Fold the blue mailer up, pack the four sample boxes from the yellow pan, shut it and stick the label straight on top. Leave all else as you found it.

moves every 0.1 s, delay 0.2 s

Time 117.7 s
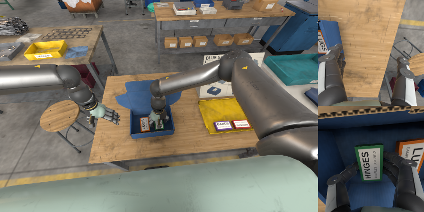C556 R500671334500600499401500489053t500463645i523534646m500534646r477534646e563561329 L425642323499600500401499489126t500576645i523427646m500426646r477426646e374538284 E494556

hold
Rt500509499i500495500m500495500r500495500
R501495499t500501500i500500501m500500501r500500501
R501477499t500499500i500501500m500501500r500501500e501482502
R501457499
R501448500t500499500i500501499m500501499r500501499
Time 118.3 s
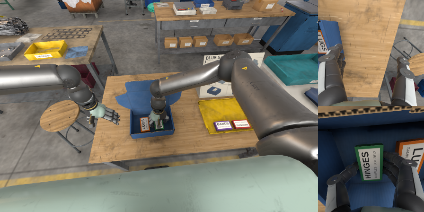C556 R500669333500600499401500489055t500462645i523535647m500535647r477535647e563557329 L425642323499600500401499489126t500576645i523427646m500426646r477426646e374538284 E494556

R504449500t500499500i500502500m500502500r500502500
R517460500500496500500t500495500i500506500m500506500r500506500
R532473501500492500500t500492500i500509500m500509500r500509500
R549486502499488500500i500507500e544485491
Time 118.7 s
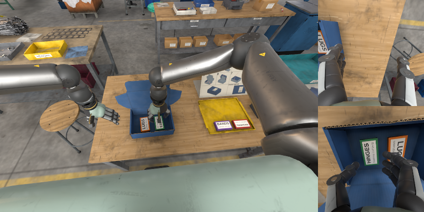C556 R501648334500600500401500488058t500461645i523536647m500536647r477536646e570544329 L425642323500600500401500489126t500576645i523427646m500426646r477426646e374537284 E494556

R560495503499485499500e550489487
R565498503500484499500e553492482
R564498502500483500500e553495477
R564499502500483500500e554496472
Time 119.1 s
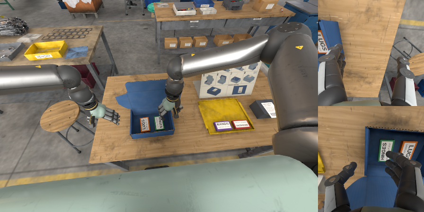C556 R523644335500600500405500469072t500455645i523544647m500544646r477544646e592540322 L425643323499600500401499489126t500576645i523427646m500426646r477426646e374538284 E494556

R564501501500483500500e550499469
R563503498500480499500e544501468
R564506496500477499500e542502465
R563508495500477500500e539509462
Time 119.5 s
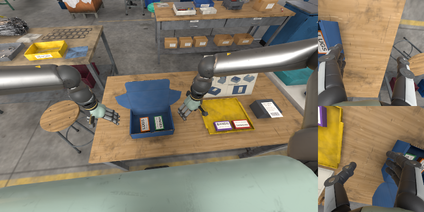C556 R551643336499600500416500445073t500454645i523544647m500544646r477544646e614539308 L425642323499600500401499489126t500576645i523427646m500426646r477426646e374538284 E494556

R562508496500477500500e536516460
R563508495500476499500
R562508494500477499500
R562508495500477499500
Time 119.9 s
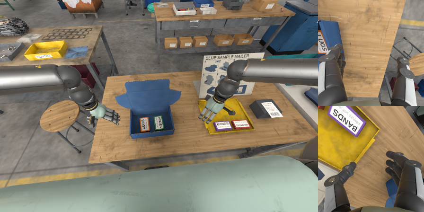C556 R579647335499600500441500419073t500454645i523544647m500544646r477544646e632543289 L425642323499600500401499489126t500576645i523427646m500426646r477426646e373538284 E494556

R562508495500476499500
R562508495500476500500
R562509494500477500500
R563509494500476499500
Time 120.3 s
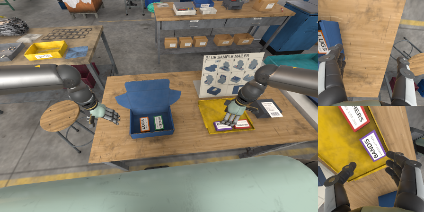C556 R607651333500600500473500404073t500454645i523544647m500544646r477544646e640548273 L425642323499600500401499489126t500576645i523427646m500426646r477426646e373538284 E494556

R558507495500478499500
R535504497500486499500
R511500499
hold
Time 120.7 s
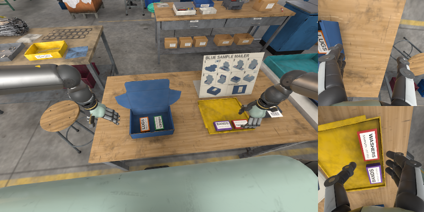C556 R633655331499600499505500400073t500454645i523544647m500544646r477544646e642551265 L425642323499600500401499489126t500576645i523427646m500426646r477426646e373538284 E494556

hold
hold
hold
R499499499
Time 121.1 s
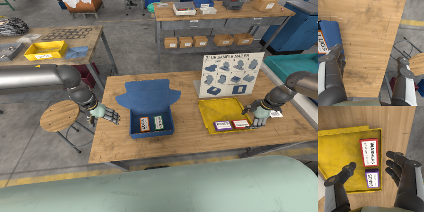C556 R634655331500600500507500400073t500454645i523544647m500544646r477544646e643551265 L425642323499600500401499489126t500576645i523427646m500426646r477426646e373538284 E494556

R498499499
hold
hold
R499498499
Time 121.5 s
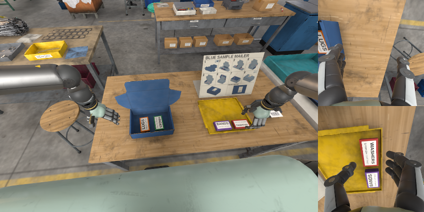C556 R634655331500600500507500400073t500454645i523544647m500544646r477544646e642551265 L425642323499600500401499489126t500576645i523427646m500426646r477426646e373538284 E494556

hold
R500507500
R502521500
R503528500500501500500
R501527499e496508511 Le500500501
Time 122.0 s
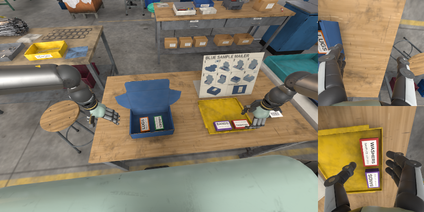C556 R634658331500600500507500400073t500454645i523544647m500544646r477544646e642551267 L425642323499600500401499489126t500576645i523427646m500426646r477426646e373538284 E494556

R500519502
R499507507
R498499513
R498499512
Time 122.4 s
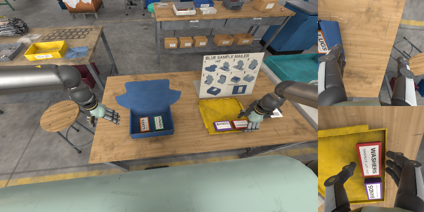C556 R635668332500600499506499400073t500454645i523544647m500544646r477544646e640554272 L425642323499600500401499489126t500576645i523427646m500426646r477426646e373538284 E494556

R499502509
R499505504
R500506500
hold
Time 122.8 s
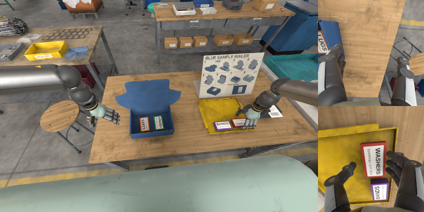C556 R634669337500600500506500400073t500454645i523544647m500545646r477545646e638554276 L425642323499600500401499489126t500576645i523427646m500426646r477426646e373538284 E494556

hold
hold
R499499499t500504500i500497500m500496500r500496500
R499500499t500505500i500495500m500495500r500495500
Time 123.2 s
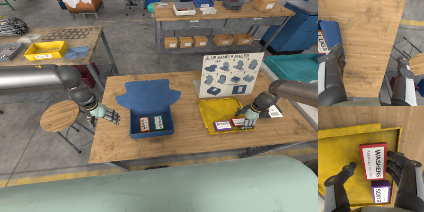C556 R634671337500600500506500400073t500454645i523544647m500545646r477545646e638555277 L425642323499600500401499489126t500576645i523427646m500426646r477426646e373538284 E494556

Rt500505500m500495500r500495500
Rt500505500i500495500m500495500r500495500
Rt500505500i500495500m500495500r500495500
Rt500505500i500495500m500495500r500495500
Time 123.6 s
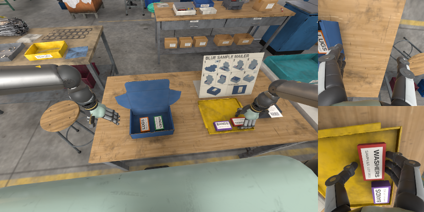C556 R634671337500600500506500400064t500459645i523540647m500540646r477540646e638555277 L425642323499600500401499489126t500576645i523427646m500426646r477426646e373538284 E494556

R499500500t500505500i500495500m500495500r500495500
Rt500505500i500495500m500495500r500495500
Rt500501500i500499500m500499500r500499500
Rt500506499i500497500m500497500r500497500
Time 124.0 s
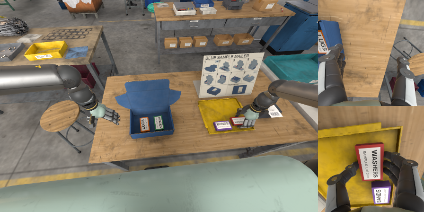C556 R634671337500600500506500400054t500464645i523536647m500536647r477535647e638555277 L425642323499600500401499489126t500576645i523427646m500426646r477426646e373538284 E494556

R500499499t500513498i500494499m500494499r500494499
Rt500517497i500491499m500492499r500492499
Rm500492499r500492499
Rt500517496i500490498m500490498r500490498
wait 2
R497476500r500491499
R493455501
R486450501
R479455501500503500500
